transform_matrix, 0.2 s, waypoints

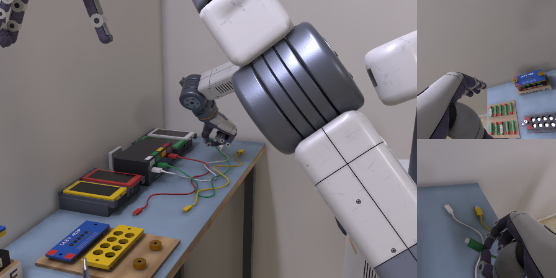R 295 -781 850, 17 -25 -95, -92 -40 -5, 0, tips 18 39 106, 20 54 108, 7 45 63, -10 43 56, -22 42 51. L 528 -50 1260, 0 0 -100, -100 0 0, 96, tips 15 12 123, 21 -106 124, 4 -106 125, -13 -107 122, -28 -104 102. Base. Camera 364 593 1337, -3 -95 -32, -100 4 0
right matrix: 0.365 -0.916 0.165 0.295 -0.882 -0.397 -0.255 -0.781 0.299 -0.053 -0.953 0.850; gripper: 0.000; thumb: 0.018 0.039 0.106; index: 0.020 0.054 0.108; middle: 0.007 0.045 0.063; ring: -0.010 0.043 0.056; little: -0.022 0.042 0.051
left matrix: 0.001 -1.000 0.000 0.528 -1.000 -0.001 0.001 -0.050 -0.001 0.000 -1.000 1.260; gripper: 0.096; thumb: 0.015 0.012 0.123; index: 0.021 -0.106 0.124; middle: 0.004 -0.106 0.125; ring: -0.013 -0.107 0.122; little: -0.028 -0.104 0.102
base: 0.000 0.000 0.000

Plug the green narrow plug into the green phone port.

right matrix: 0.500 -0.837 0.223 0.308 -0.801 -0.545 -0.248 -0.790 0.329 -0.054 -0.943 0.849; thumb: 0.019 0.045 0.103; index: 0.020 0.047 0.104; middle: 0.007 0.045 0.064; ring: -0.010 0.043 0.057; little: -0.022 0.042 0.050
left matrix: 0.001 -1.000 0.000 0.529 -1.000 -0.001 0.001 -0.050 -0.001 0.000 -1.000 1.260
